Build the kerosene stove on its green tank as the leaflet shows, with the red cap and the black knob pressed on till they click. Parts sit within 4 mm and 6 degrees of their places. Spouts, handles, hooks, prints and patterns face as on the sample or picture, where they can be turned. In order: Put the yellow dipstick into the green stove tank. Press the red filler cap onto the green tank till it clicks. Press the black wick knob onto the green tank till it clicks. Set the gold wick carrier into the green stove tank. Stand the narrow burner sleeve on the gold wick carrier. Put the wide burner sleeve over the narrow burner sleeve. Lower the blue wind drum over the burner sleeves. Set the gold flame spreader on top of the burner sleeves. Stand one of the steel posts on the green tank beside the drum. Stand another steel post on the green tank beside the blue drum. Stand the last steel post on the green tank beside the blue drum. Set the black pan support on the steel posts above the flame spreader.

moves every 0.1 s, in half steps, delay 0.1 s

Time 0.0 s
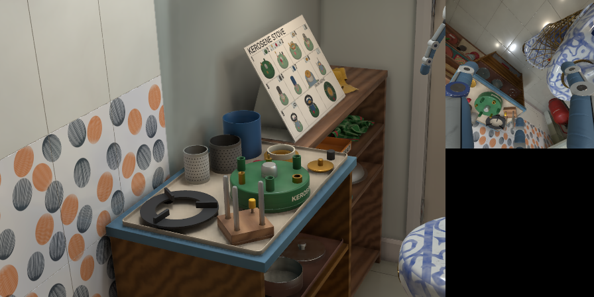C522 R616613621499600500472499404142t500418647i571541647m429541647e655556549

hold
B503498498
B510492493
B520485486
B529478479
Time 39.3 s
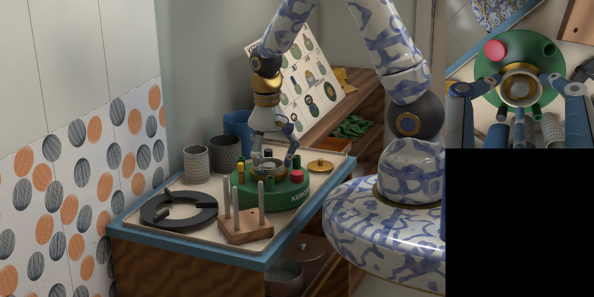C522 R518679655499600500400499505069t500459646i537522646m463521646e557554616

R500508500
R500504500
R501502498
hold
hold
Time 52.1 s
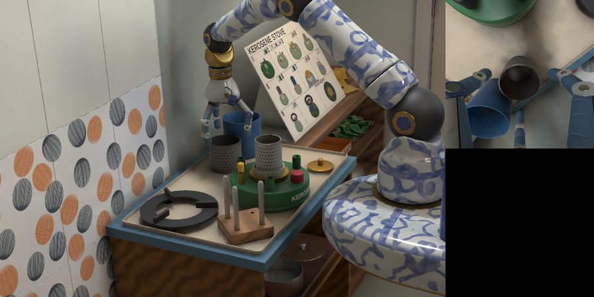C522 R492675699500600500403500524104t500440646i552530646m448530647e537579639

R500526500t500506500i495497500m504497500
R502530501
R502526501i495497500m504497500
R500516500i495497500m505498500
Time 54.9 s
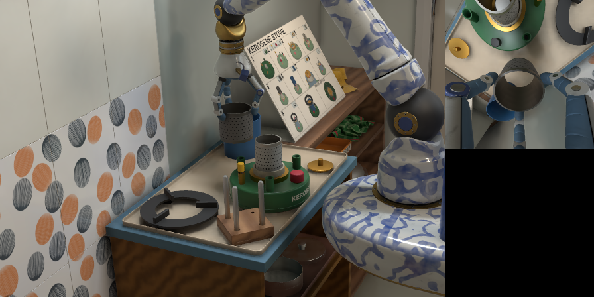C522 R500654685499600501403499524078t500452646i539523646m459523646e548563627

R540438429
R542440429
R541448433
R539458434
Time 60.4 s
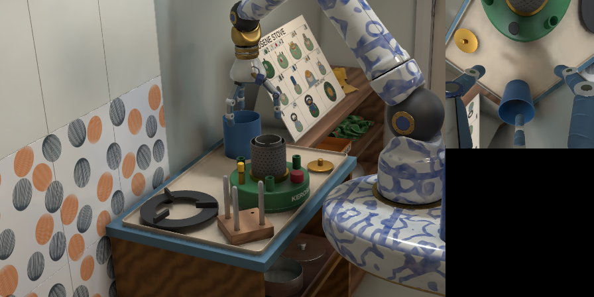C522 R508663700500600499403500525125t500430646i561535646m439535646e547567635

R483514591
R484516581502502501500
R489518557
R493518531
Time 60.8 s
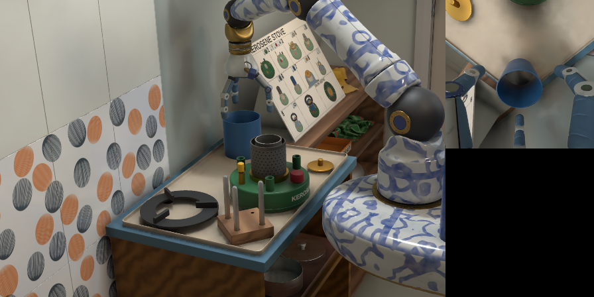C522 R505666719500600499403500525125t500430646i561535646m439535646e543583650

R498510512
hold
hold
hold
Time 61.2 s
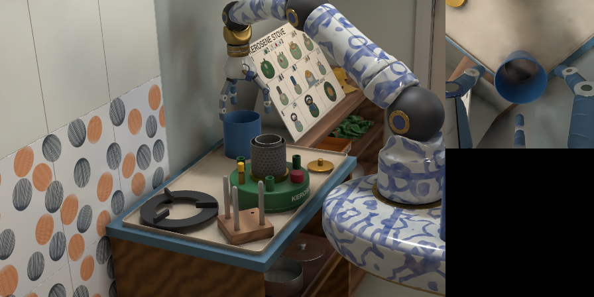C522 R504668723500600500403500525125t500430646i561535646m439535646e542588653

R498512499t500506500i495497500m505497500
R499526498
R499532498502500501500i495497500
R500526500t500502500i495497500m505497500
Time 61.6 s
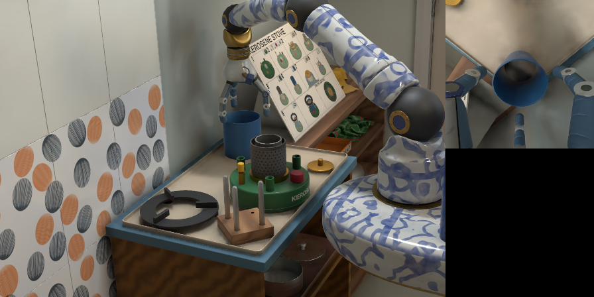C522 R504671723500600500403500525117t500434646i558533646m442533646e542588653

R500516500i495497500m505497500
Rt500502500i495497500m505497500
Rt500503500i495497500m505497500
Rt500504500i495497500m505497500
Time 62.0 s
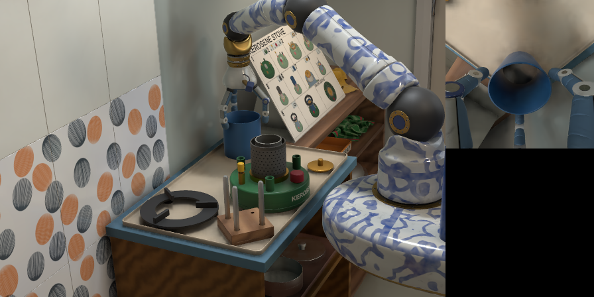C522 R504675723499600501403499525107t500436647i552530646m448530646e541589653

Rt500504500i495497500m505497500
Rt500504500i499500500m501500500
Rt500504500
Rt500502500i494498500m505497500
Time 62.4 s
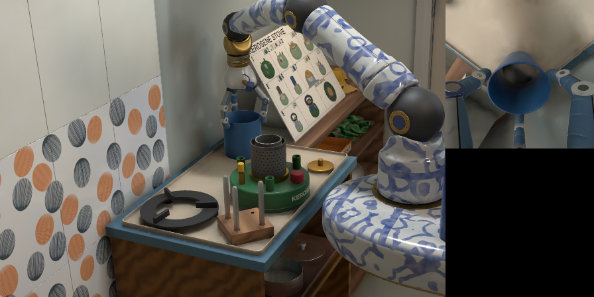C522 R504675723499600501403499525100t500441646i550528646m450529646e541589653

Rt500506500i488493500m512493500
Rt500510500i482490499m518490499
Rt500511500
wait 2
R501482498
R502466494
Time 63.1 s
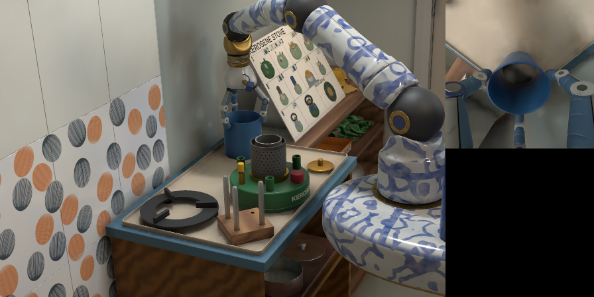C522 R504675723499600501403499525097t500441646i548527646m451527646e541589653

R504450480
R508442467
R511436451
R513436437
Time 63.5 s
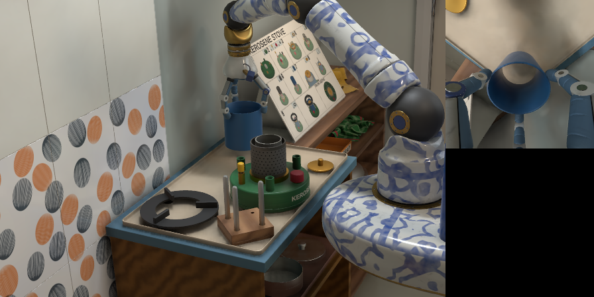C522 R505665719499600501403499525097t500441646i548527646m451527646e543582649

R514434427
R515436421
R517440415
R518442413
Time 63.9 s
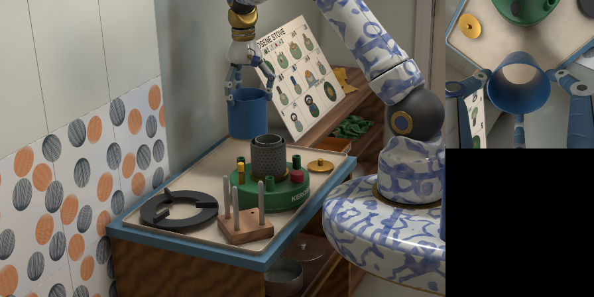C522 R508652704499600502403499525097t500441646i548527646m451527646e549567636

R518444413
R518446413
R518448413
R518450413
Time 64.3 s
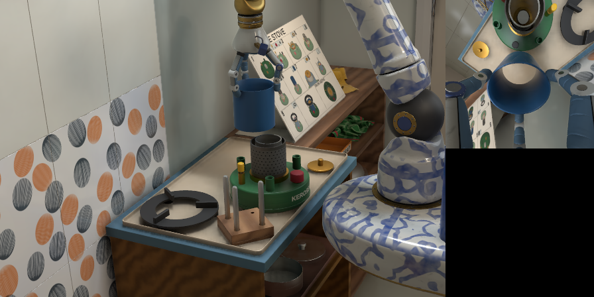C522 R511640685499600501403498525097t500441646i548527646m451527646e559555621

R518458413
R517466417
R516478427
R512492439
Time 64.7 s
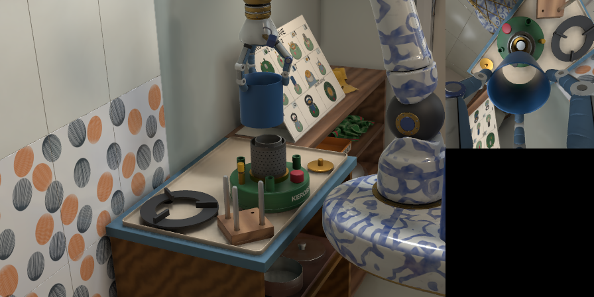C522 R515630667499600501403498525097t500441646i548527646m451527646e572548609

R508508452
R506520466
R504528480
R503528490
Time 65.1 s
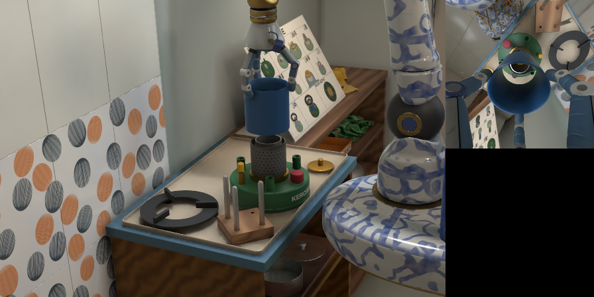C522 R517632656499600501403499526097t500441646i548527646m451527646e578547604

R501518496
hold
R500500500
hold
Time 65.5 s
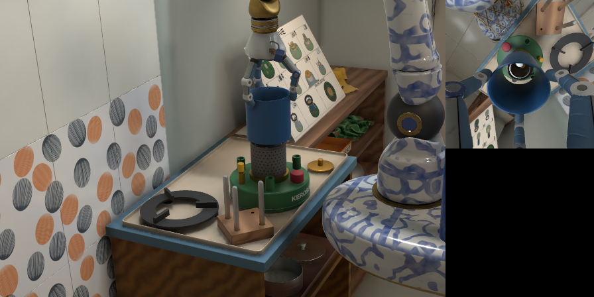C522 R518636654499600500403499526097t500441646i548527646m451527646e578547604

hold
R498502501
R496508501
R496516499501500498500
R498524499
R500538500
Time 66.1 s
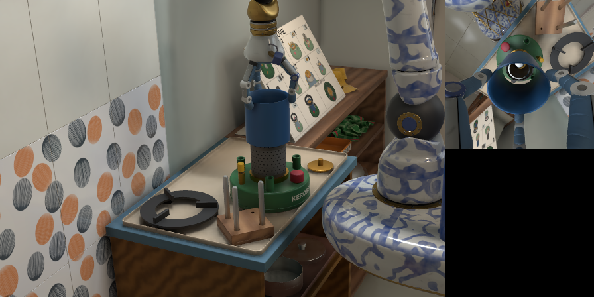C522 R517638654500600500403500526097t500441646i548527646m451527646e576547605

R500554500
R500566500
R500568500
R500552500
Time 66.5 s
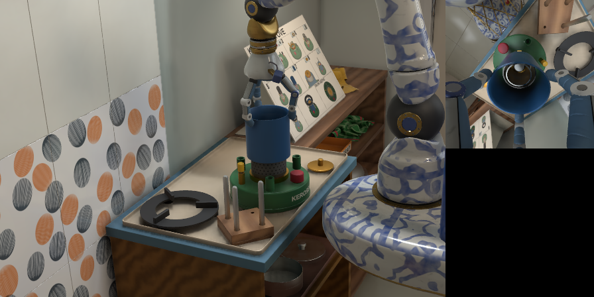C522 R517649654500600500403500526097t500441646i548527646m451527646e572548607

R500532500
R502522499t500511500i483493499m517493499
R500518500
R500516500
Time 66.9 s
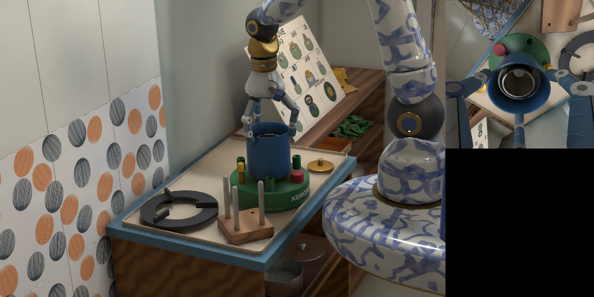C522 R517658654500600501403500526097t500441646i548527646m451527646e568549609

R500516500
hold
hold
R500500500
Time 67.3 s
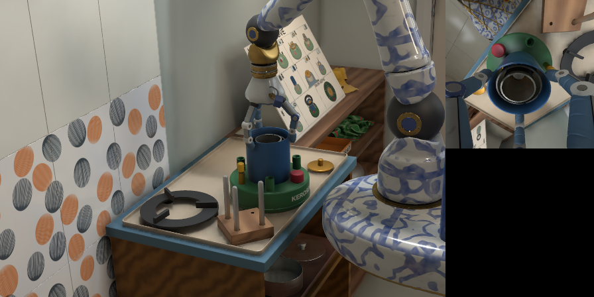C522 R517661654500600501403500526097t500442647i548527646m451528646e566550610

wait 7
Rt500510500
Rt500505500i492497500m508496500
Rt500499500i500500501m500500501
Ri501501500m499501500
Rt500498500i501501500m499501500
Rt500498500i502501500m499501500
Rt500497500i503501500m498502500
Rt500492500i508505500m493504500
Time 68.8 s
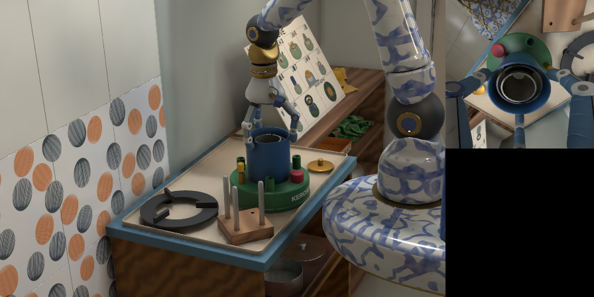C522 R517661654500600501403500526103t500439647i551529647m449529647e566550610

Rt500494500m493504500
Rt500497500
Ri501501500
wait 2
R500492500
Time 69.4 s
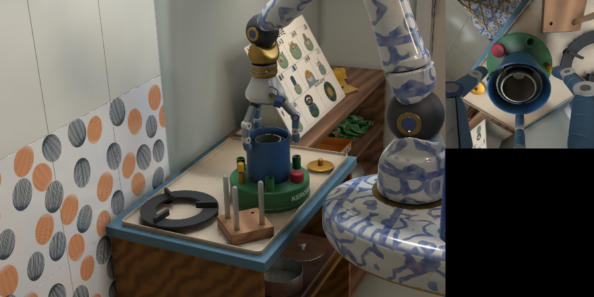C522 R517661654500600501403500526117t500433647i558533647m442533647e566550610

R500484500
R500478500
R500474500
R500480500
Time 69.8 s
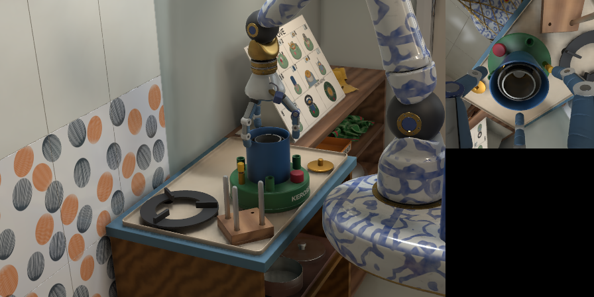C522 R517658654500600501403500526117t500433647i558533647m442533647e568549609

hold
hold
R501498502t500502500
R508488509t500507500i495497500m505497500
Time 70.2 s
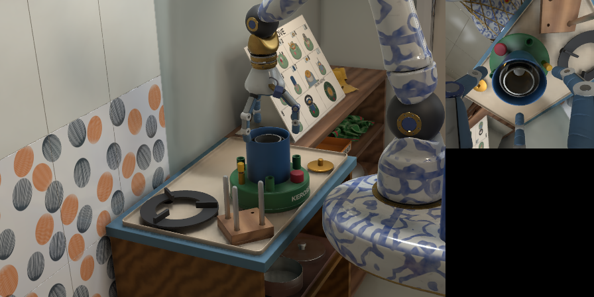C522 R517656654500600501403500526117t500433647i558533647m442533647e569549608

R518478518t500513500i490495500m510495500
R539482537t500510500i490494500m510494500
R559494555t500507500i490494500m510494500
R571502569t500503500i490494500m510494500
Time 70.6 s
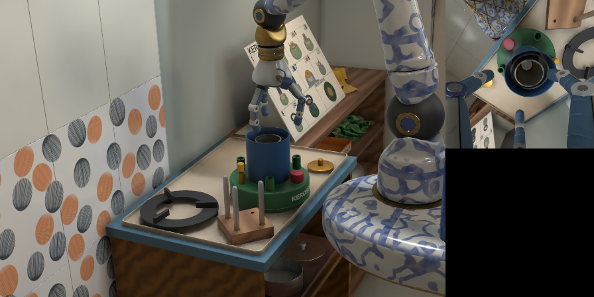C522 R523653661500600501403500526096t500445647i549528647m451528647e572548608

R574506572500500500500t500503500i490494500m510494500
R576510573500500500500t500505500i490494500m510494500
R576510573t500507500i489494500m510494500
R566512566t500510500i489494500m511494500
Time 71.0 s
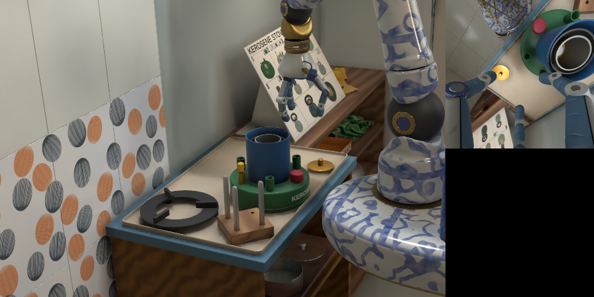C522 R540654676499600500403499526075t500450647i537521647m463521647e573549613

R553516552t500512500i489494500m511494500
R540530539t500512500i489494500m511494500
R529546530t500512500i495497500m505497500
R517566520500502500500t500512500i495497500m505497500
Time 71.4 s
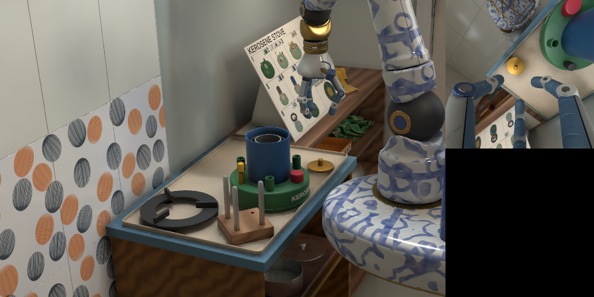C522 R551660687500600501403499526047t500464647i525514647m475514647e571551620

R510580509t500502500i496498499m504498499
R503594503t500504498i491495497m509495497
R502594501t500504500i499500500m501499500
R500574500t500505499i497498499m503498499
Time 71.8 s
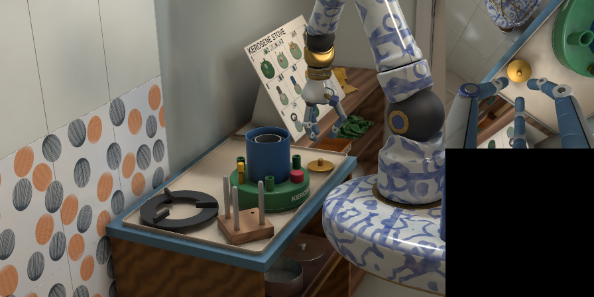C522 R553678689500600500404500527032t500471646i518511645m481511645e565557631

R500550500t500500501i504502501m497502501
R499524498t500500501i501501500m499501500
R500506500t500501501i503502501m497502501
hold
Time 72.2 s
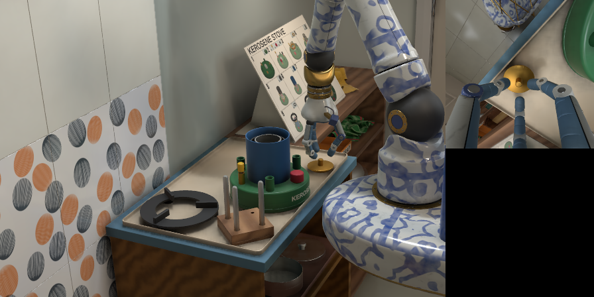C522 R553688689500600501404500527033t500474647i520512646m480512646e561561638

hold
R500512500t500503499i498499500m502499500
R502522501t500506500i496497500m504497500
R502526501499500502500
R502522501t500505500i496497500m504498500
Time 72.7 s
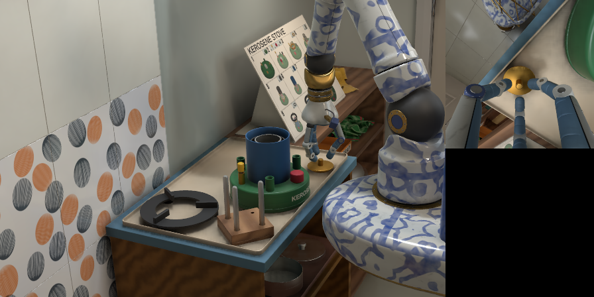C522 R553690689500600501404500527029t500478647i520512647m480512647e561563639

R502514501t500505500i496498500m504498500
Rt500505500i496498500m504498500
Rt500505500i496498500m504498500
Rt500505500i496498500m504497500
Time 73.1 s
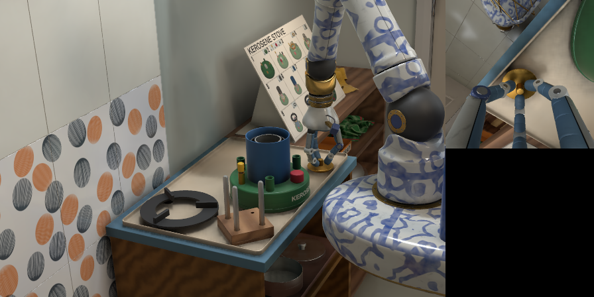C522 R553693690499600500404499527018t500484647i515509647m485509647e561564642

Rt500505500i496498500m504497500
Rt500506500i495497500m505497500
Rt500503498i497498498m503498498
Rt500507495i491494494m509495494
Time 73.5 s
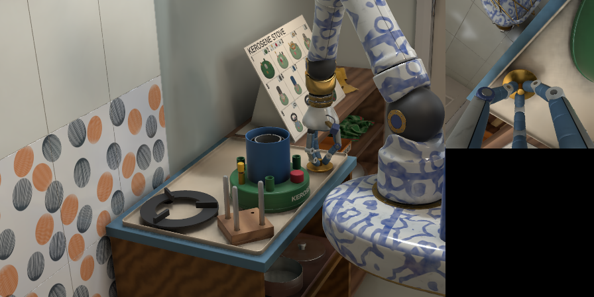C522 R553693689499600500404499527010t500489648i512507647m488507647e561564641

Rt500512493i485491490m515492490
Rt500513493i483490490m516491490
Ri484491490
hold
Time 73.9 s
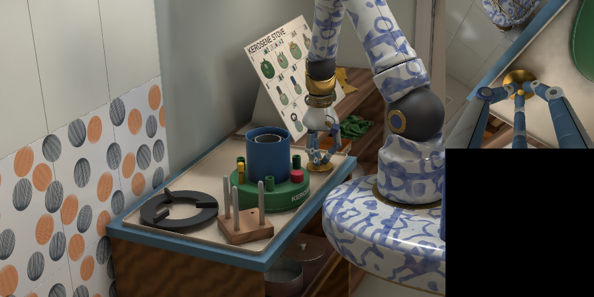C522 R553693689499600500404499527008t500490646i511506646m489506646e561564642

R500496500
R500482500
R498462499
R497438495
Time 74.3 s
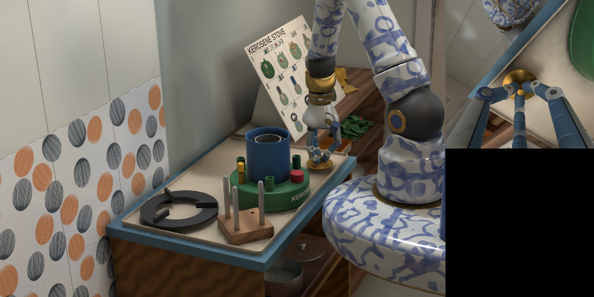C522 R553691689499600500404499527008t500490646i511506646m489506646e561563641

R496420493
R491418489
R486424485
R479430479
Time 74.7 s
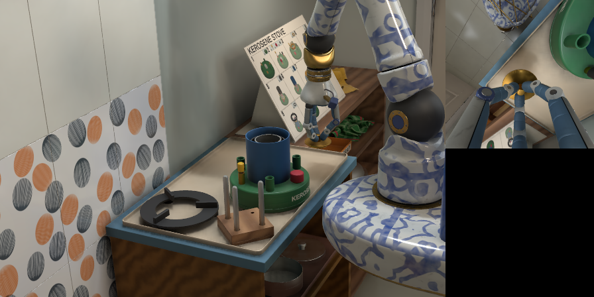C522 R551674688499600501404499527008t500490646i511506646m489506646e565556630

R475434474
R469440470
R464446466501502498500
R458454460
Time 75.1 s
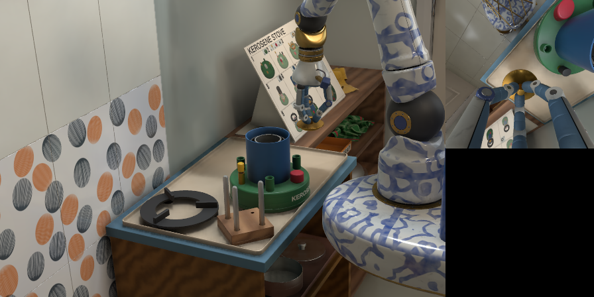C522 R545660682499600501404499527008t500490646i511506646m489506646e570551620

R453460455
R445464446
R437466439
R434472434
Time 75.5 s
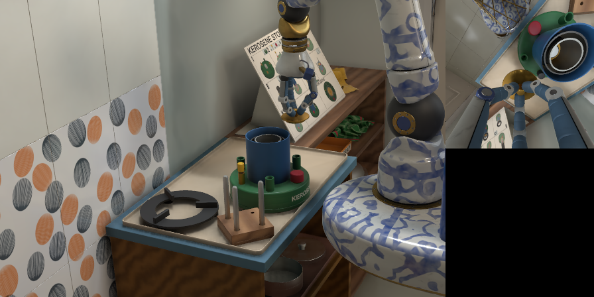C522 R534651671499600501404499527008t500490646i511506646m489506646e574549612

R436478437
R443490445
R454502457
R473516473
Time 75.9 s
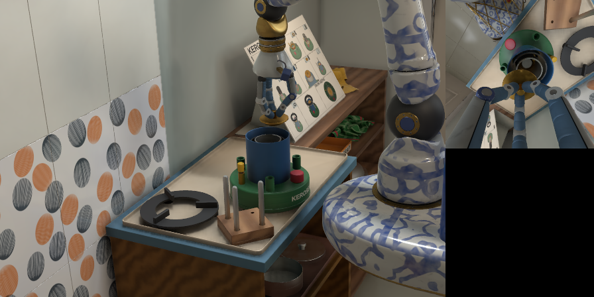C522 R521648658500600501404500527008t500490646i511506646m489506646e574548607

R488522486
R495516494
hold
hold
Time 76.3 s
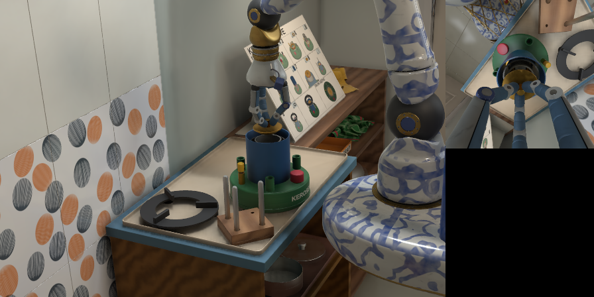C522 R518652655500600500404500527008t500490646i511506646m489506646e572548607

hold
R500502500499500502500
R500506500499500504500
R502508499
R502510499499500502500
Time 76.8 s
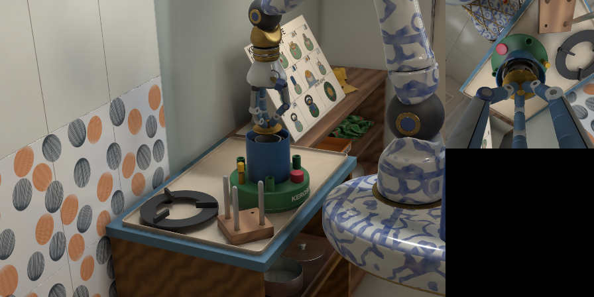C522 R518652655498600500404498528008t500490646i511506646m489506646e572548608

R500510500
R500510500
R500510500
R500510500
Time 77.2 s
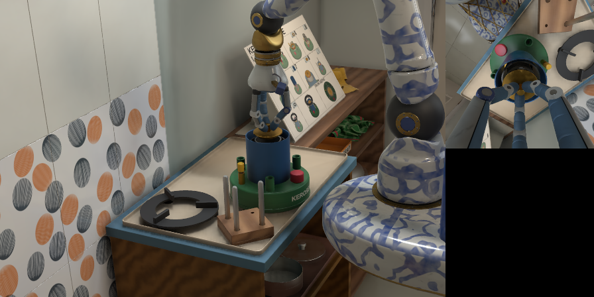C522 R518655655497600500404498528008t500490646i511506646m489506646e571548608

R500510500
R500510500
R500510500
R500508500
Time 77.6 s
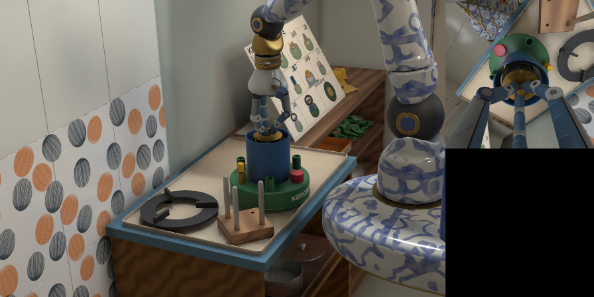C522 R518657655497600500404498528008t500490646i511506646m489506646e570549609

R500506500
R500504500i483492490m516492491
hold
hold
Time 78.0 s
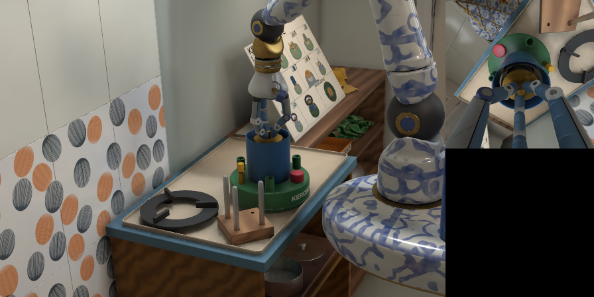C522 R518659655497600500404498528008t500490646i511507646m489506646e569549609

Rt500507496i489494494m511495494
Rt500502499i497498499m503499499
Rt500499500i501500500m499500500
Rt500499500i501501500m499501500
Rt500498500i501501500m499501500
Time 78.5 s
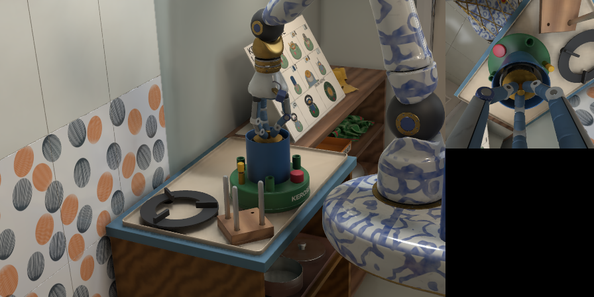C522 R518658655497600500404497528011t500489646i512507647m487507647e570549609

Rt500498500i502501500m498501500
Rt500492500i506503500m494503500
Rt500488500i509505500m491505500
Ri507504500m493504500
hold
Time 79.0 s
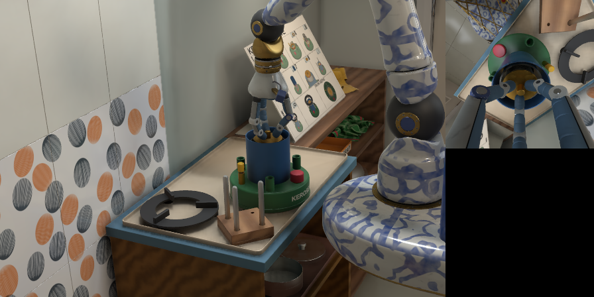C522 R518659655497600500404498528023t500481646i517510647m483510646e569549609

hold
hold
R498496499
R499482498
R497472489500496500500
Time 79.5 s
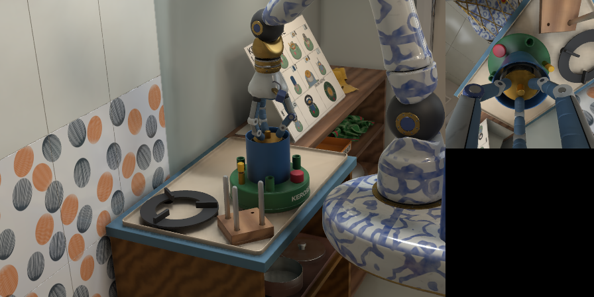C522 R518658655497600500404498528033t500475646i521512647m478512647e570549609

R487474467500492500500
R476484443501488498500
R467494421501482498500
R462500405500478500500
